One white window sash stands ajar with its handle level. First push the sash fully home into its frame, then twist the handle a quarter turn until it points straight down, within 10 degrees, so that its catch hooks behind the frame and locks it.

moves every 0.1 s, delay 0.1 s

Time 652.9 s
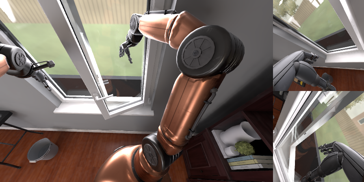C549 R487577381500600500432500574081t513490603i518589604m503590605r489590602e540528296 L393583332500600500569500427080t513510603i518411604m503411605r489410602e432534239

hold
Lt506497501i500497499m500499500
Lt531478501i501492497m500492499r500497499
Lt549452489i503479488m500481496r499489496
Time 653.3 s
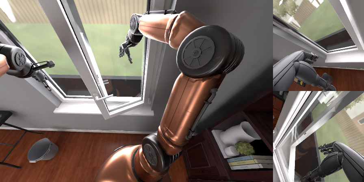C549 R487577381500600500432500573081t513490603i518589604m503590605r489590602e540528296 L393583332500600500569500427080t516509604i518409604m503410605r489410602e432534239

Lt543431472i504474481m500470487r497477487
Lt510425460i504477481m500471483r496474483
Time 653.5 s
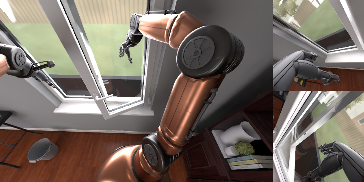C549 R487577381500600500432500573081t513490603i518589604m503590605r489590602e540528296 L393583332500600500569500427071t553481600i519397598m503397603r489403600e432534239

Lt488446469m500485489
Lm500492492
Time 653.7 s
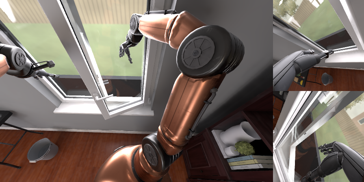C549 R487577381500600500432500573081t513490603i518589604m503590605r489590602e540528296 L393583332500600500569500427039t565432574i522384587m503377592r486384588e432534239

Lt490490495m500495495r499496496
Lt492496499m500497497
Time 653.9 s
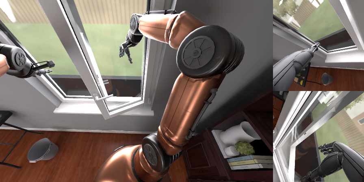C549 R487577381500600500432500573081t513490603i518589604m503590605r489590602e540528296 L393583332500600500569500427025t552416564i522382585m503374588r485380584e432534239

L504504499500503500500m500498498r500499498
L510512499500507500500t497498499r500499499
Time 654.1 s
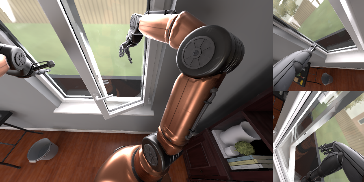C549 R487577381500600500432500573081t513490603i518589604m503590605r489590602e540528296 L393583332500600500569500427026t550415564i522382584m503372586r485378582e432534239

L516520498500511500500t496497499r500500499
L522528497501515500500t499499499
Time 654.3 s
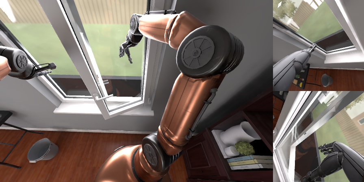C549 R487577381500600500432500573081t513490603i518589604m503590605r489590602e540528296 L395585331500600500565500424025t547414564i522382584m503371586r485378582e432533238

L526533496501517500500t500500499i500498497
R500499499 L529535495501517500500
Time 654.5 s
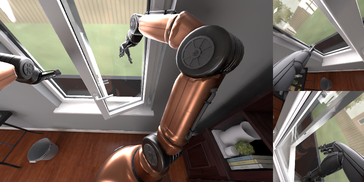C549 R487577381500600500432500573081t513490603i518589604m503590605r489590602e540528296 L401593331500600500554501416023t545412563i522382584m503371585r485379582e431532235

L530536494502516499500
L530537494503516499500
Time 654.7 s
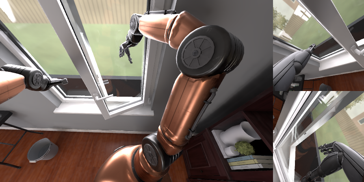C549 R487577381500600500432500574081t513490603i518589604m503590605r489590602e540528296 L407601330500600501542501409024t546413562i522382584m503371585r485378581e430532234

L530538494503516499500
L530538495504515499500
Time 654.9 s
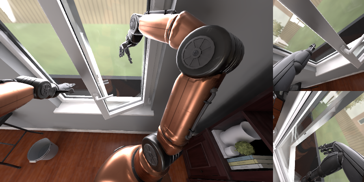C549 R487577381500600500432500573081t513490603i518589604m503590605r489590602e540528296 L412607329500600503534503406024t546413562i522382584m503371585r485378581e430532234

L530539497505514500500
L530540499506514501500
